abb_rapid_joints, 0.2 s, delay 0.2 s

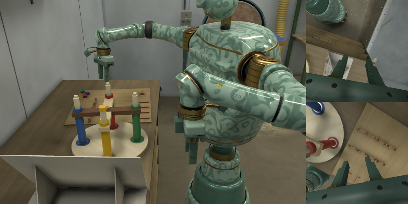R joints 96 73 -89 99 123 -103 35, 461 -426 238, 10 4 -99, 39 -92 0, 40. L joints 101 76 -83 118 142 -127 -111, 378 372 295, -1 1 -100, 31 95 1, 44. Torso joints 391. Base. Camera 686 926 769, -30 -84 -45, -94 35 -2
T_ROB_R: MoveAbsJ [96.0,73.3,-89.1,98.8,122.8,-103.4,35.2], vmax, fine, tool0;
T_ROB_R: g_MoveTo 40.4;
T_ROB_L: MoveAbsJ [100.8,76.3,-82.9,117.7,142.3,-126.9,-110.6], vmax, fine, tool0;
T_ROB_L: g_MoveTo 44.1;
Set_torso [390.6];
Set_base [0.0,0.0,0.0];

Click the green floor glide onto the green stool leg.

T_ROB_R: MoveAbsJ [85.5,78.1,-88.4,85.6,118.1,-94.5,4.0], vmax, fine, tool0;
T_ROB_L: g_MoveTo 44.6;
Set_base [-0.1,0.2,0.0];
